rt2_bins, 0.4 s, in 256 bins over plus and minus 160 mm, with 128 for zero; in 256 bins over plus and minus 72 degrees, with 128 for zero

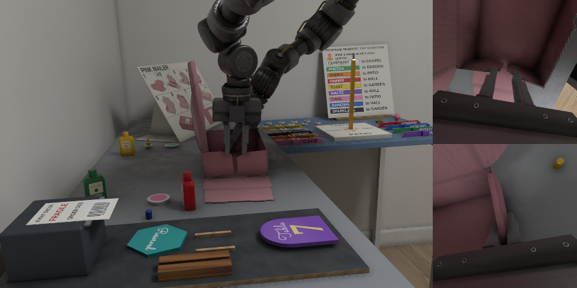R 560 -133 30, 50 12 -86, 24 -97 0, 9. L 492 82 74, 6 -4 -100, -97 -25 -5, 29. Base. Camera 298 918 305, 27 -93 -25, -96 -27 -5

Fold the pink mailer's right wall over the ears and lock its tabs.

0 128 128 124 129 122 128 236 128 128 129 128 128 128 185 128 128 128
